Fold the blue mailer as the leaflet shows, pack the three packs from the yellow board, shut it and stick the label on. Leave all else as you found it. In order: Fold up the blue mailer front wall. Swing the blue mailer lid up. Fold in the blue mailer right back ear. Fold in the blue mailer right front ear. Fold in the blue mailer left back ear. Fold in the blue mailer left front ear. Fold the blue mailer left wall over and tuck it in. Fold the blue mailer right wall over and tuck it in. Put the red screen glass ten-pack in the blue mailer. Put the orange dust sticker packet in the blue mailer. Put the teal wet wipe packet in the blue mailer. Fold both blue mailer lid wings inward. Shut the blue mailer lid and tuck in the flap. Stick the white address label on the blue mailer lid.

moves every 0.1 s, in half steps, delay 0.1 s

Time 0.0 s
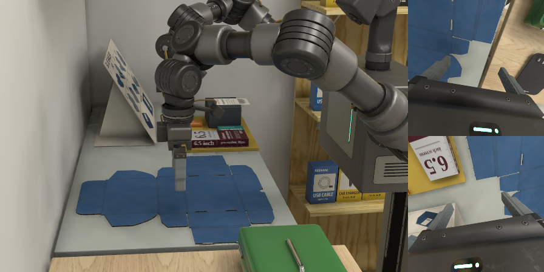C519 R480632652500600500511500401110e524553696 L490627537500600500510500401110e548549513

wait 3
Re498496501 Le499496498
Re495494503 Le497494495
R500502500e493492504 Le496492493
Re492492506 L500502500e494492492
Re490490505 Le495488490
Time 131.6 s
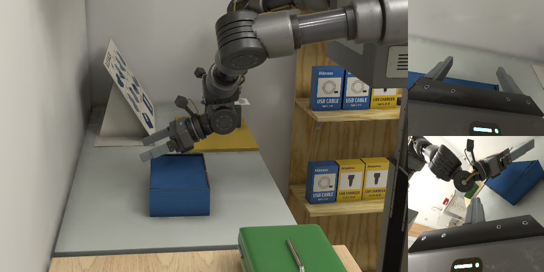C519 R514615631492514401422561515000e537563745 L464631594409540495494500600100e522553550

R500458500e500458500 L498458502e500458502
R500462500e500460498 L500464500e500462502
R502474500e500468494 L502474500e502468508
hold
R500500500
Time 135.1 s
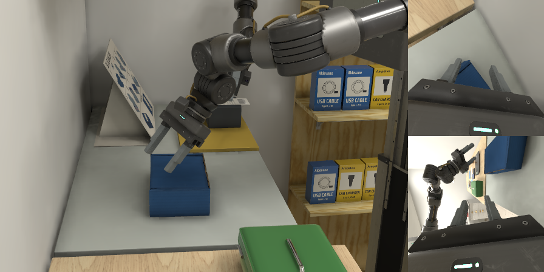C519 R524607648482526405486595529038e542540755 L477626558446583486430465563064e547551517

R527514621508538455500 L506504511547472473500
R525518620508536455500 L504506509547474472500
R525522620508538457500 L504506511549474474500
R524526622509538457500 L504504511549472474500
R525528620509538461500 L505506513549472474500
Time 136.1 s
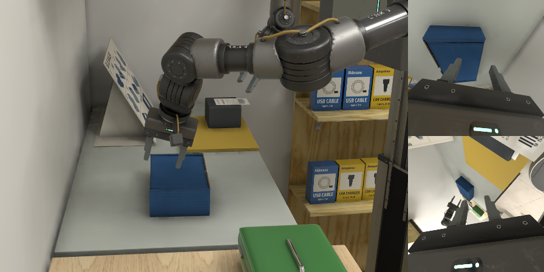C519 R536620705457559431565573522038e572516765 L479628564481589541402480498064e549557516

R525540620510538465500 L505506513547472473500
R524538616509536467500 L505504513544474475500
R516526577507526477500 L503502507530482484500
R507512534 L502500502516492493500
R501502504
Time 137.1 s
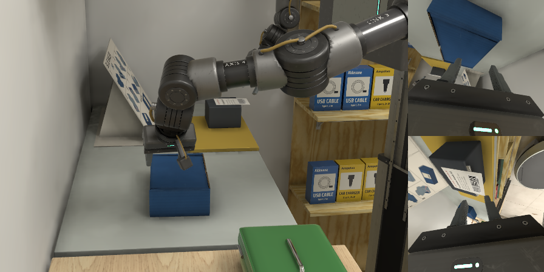C519 R540632727457572445582556508038e570518765 L481629566485576563402500478064e549560520

R474554505500498500494e433560489
R476522499e471524494
R484492499500500500486e498492500
R497478497e506482499
R500478498500500502493e506478501
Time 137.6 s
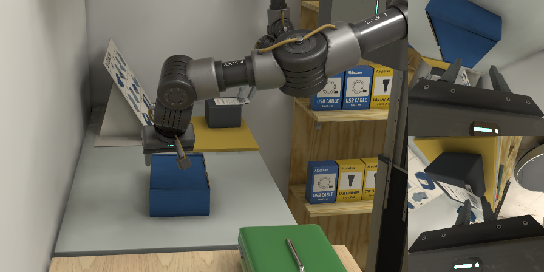C519 R536636728458572445583556509024e563523763 L480629566486576563402500478064e549560520

R500484500e500486498
R494484501500500500496 Le498496500
R494488499
R492482498
R496490499
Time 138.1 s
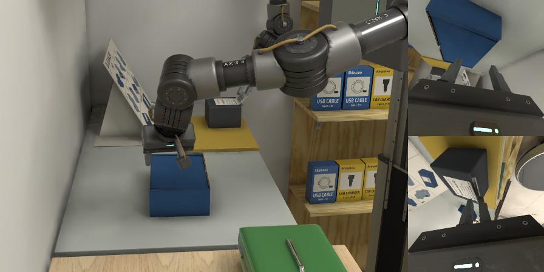C519 R535633727458572445583556509013e563519763 L480629566486576563402500478064e549560520

hold
hold
R500500500500500500487
hold
hold
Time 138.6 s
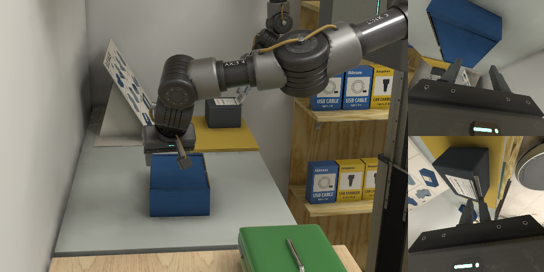C519 R534632727458572445583556509003e563519763 L480629566486576563402500478064e549560520

hold
hold
hold
R498498500
R492474498
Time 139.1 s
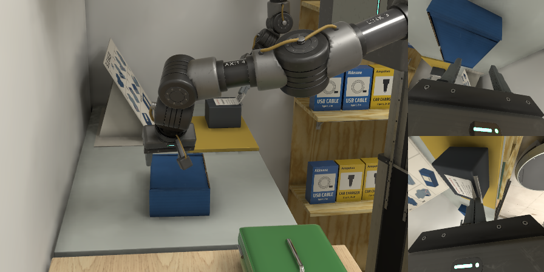C519 R535632727458572445583555509000e563518763 L480629566486576563402500478064e549560520

R484446497
R474422496
R470418495
R462414496
R458420495
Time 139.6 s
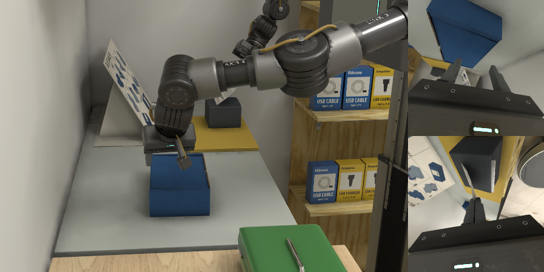C519 R529616727458572445583556509000e570503762 L480629566486576563402500478064e549560520

R468444495
Re515482497
hold
R500500502
hold
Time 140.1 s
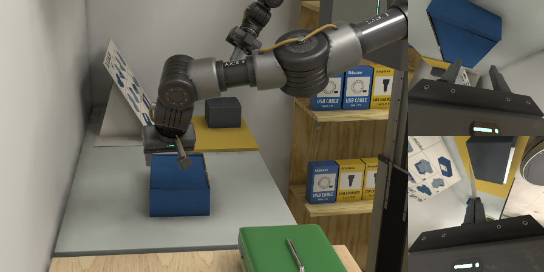C519 R525609726458572445583556509000e574497761 L480629566486576563402500478064e549560520

R491500477500500498500
R475498435500502492500
R463498398499502487500
R456498382499502485500
R456498382499502485500
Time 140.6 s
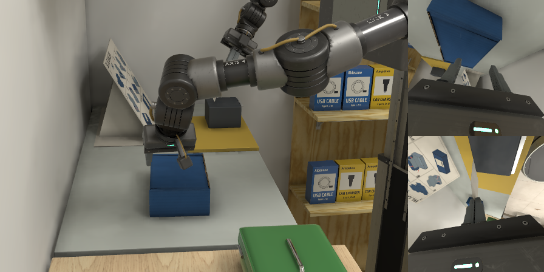C519 R519609711462574445586550508000e569499760 L480629566486576563402500478064e549560520

R456498384499504485500
R458498384499504485500
R458498384501502486500
R458498382501502488500
R458498382500502490500
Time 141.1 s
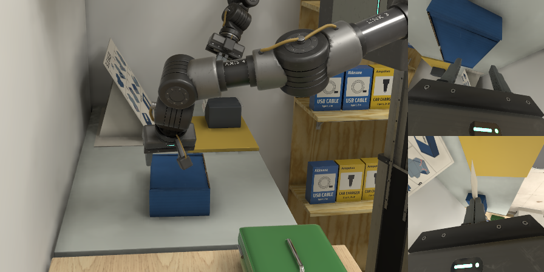C519 R509609684469578446592540506000e557513761 L480629566486577563402500478064e549560520

R463500381500502492500
R463502379499502494500
R465504380
R466504378
R467504378502500502500
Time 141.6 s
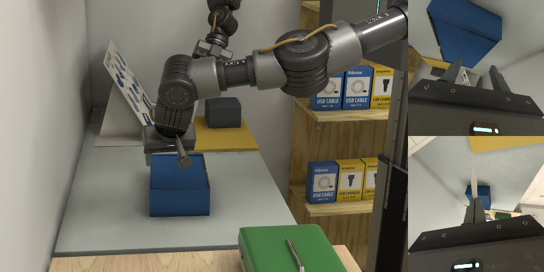C519 R500610656472579445593536504000e538543752 L480629566486577563402500478064e549560520

R472506377501500504500
R474508376502500509500e407586391
R478510376502500511500
R478510376501500513500
R480512377501500515500
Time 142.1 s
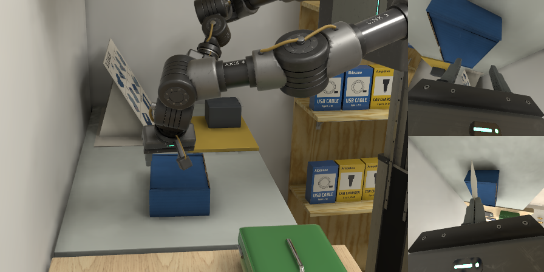C519 R493612627467577446591542504000e517564726 L480629566486576563402500478064e549560520

R480512377502500517500
R482512377502498517500
R480510377502498517500
R482512377500498516500
R485508400501500515500
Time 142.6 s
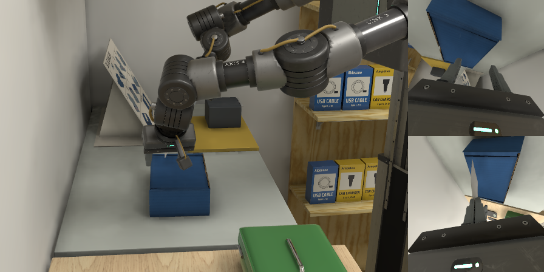C519 R488614597458573446585553506000e508575696 L480629566486576563402500478064e549560520

R494506445
hold
hold
hold
hold
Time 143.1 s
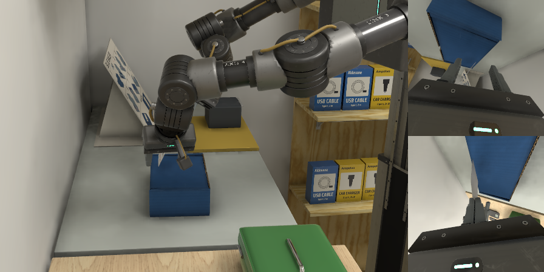C519 R487615591455572447583556506000e507577689 L480629566486577563402500478064e549560520

R491516496 L498506508500500500460
R485532495 L496510518500500500460
R498538498 L496514526500502500460
R520532504 L494512527500500500460
R534530505e519522515 L495512530500500500468
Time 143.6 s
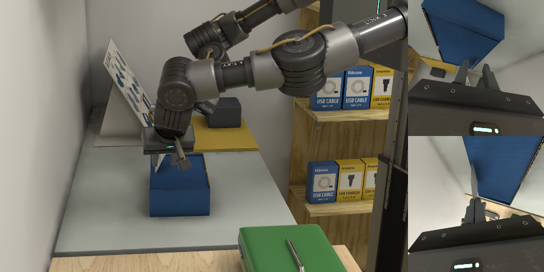C519 R487621590455572447583556506000e510581691 L479631570486576563402500479017e548560524

R536534504e521522515 L496512526
R533538501e523526515 L496512526
R526538502 L495512523
R520542502 L494514525
R514540503 L493514531
